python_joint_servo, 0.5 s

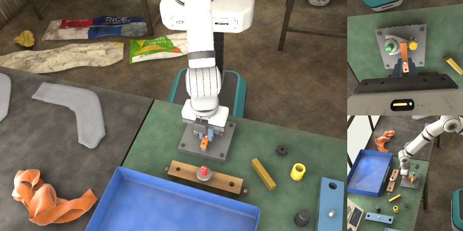R joints -13 47 89 0 44 20, 646 134 60, -1 0 -100, 13 99 0, 15. Torso joints 531. Camera 1109 231 792, -56 -22 -80, -22 97 -12
arm.servo_j([-0.224, 0.826, 1.552, 0.002, 0.772, 0.354])
arm.gripper.move(0.015)
torso.move(0.531)

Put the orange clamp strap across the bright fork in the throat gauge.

arm.servo_j([-0.225, 0.845, 1.552, 0.002, 0.752, 0.355])
arm.gripper.move(0.000)
